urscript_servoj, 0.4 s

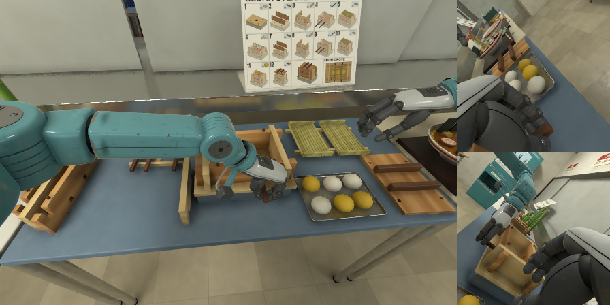R joints 110 72 -102 71 155 -80 -87, 501 -380 207, 8 40 -91, 17 90 41, 30, tips 15 24 125, 24 70 126, 6 69 126. L joints 100 8 -100 93 90 -40 -4, 438 -125 81, 2 -4 -100, -5 100 -4, 7, tips 15 -35 124, 24 -56 126, 7 -57 125. Torso joints 238. Base. Head -5 45. Camera 178 -8 495, 71 -7 -70, -9 -100 0
servoj([1.9226, 1.2631, -1.7759, 1.2479, 2.6966, -1.4037, -1.5177]) # right
rq_move(174) # right
set_thumb([0.015, 0.024, 0.125]) # right
set_index([0.024, 0.070, 0.126]) # right
set_middle([0.006, 0.069, 0.126]) # right
servoj([1.7386, 0.1466, -1.7533, 1.6182, 1.5623, -0.7044, -0.0622]) # left
rq_move(236) # left
set_thumb([0.015, -0.035, 0.124]) # left
set_index([0.024, -0.056, 0.126]) # left
set_middle([0.007, -0.057, 0.125]) # left
set_torso([0.238])
set_base([0.000, 0.000, 0.0000])
set_head([-0.0949, 0.7778])

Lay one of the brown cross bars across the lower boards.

set_thumb([0.016, 0.023, 0.125]) # right
servoj([1.7402, 0.1476, -1.7555, 1.6176, 1.5491, -0.7016, -0.0512]) # left
rq_move(255) # left
set_thumb([0.016, -0.048, 0.120]) # left
set_index([0.022, -0.049, 0.123]) # left
set_middle([0.006, -0.051, 0.123]) # left
set_head([-0.0962, 0.7785])
